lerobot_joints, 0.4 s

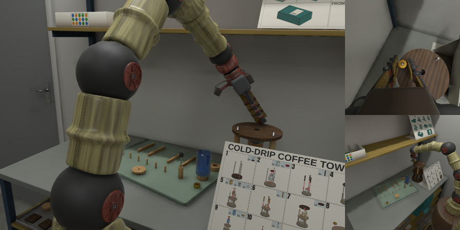R joints 20 17 17 81 -41 52 85, 644 -369 1116, 9 -58 -81, -99 -14 -1, 27. Torso joints 184. Base. Camera -361 -225 1397, 94 17 -28, 19 -98 2
{"j1.pos": 19.6, "j2.pos": 17.3, "j3.pos": 17.4, "j4.pos": 81.5, "j5.pos": -40.8, "j6.pos": 52.3, "j7.pos": 84.7, "grip.pos": 20, "t1.pos": 184.0, "forward.pos": 0.0, "left.pos": 0.0, "turn_left.pos": 0.0}

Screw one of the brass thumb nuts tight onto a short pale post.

{"j1.pos": 20.3, "j2.pos": 15.7, "j3.pos": 17.8, "j4.pos": 83.4, "j5.pos": -40.5, "j6.pos": 48.7, "j7.pos": 80.6, "grip.pos": 29, "t1.pos": 184.0, "forward.pos": 0.1, "left.pos": -0.1, "turn_left.pos": 0.0}
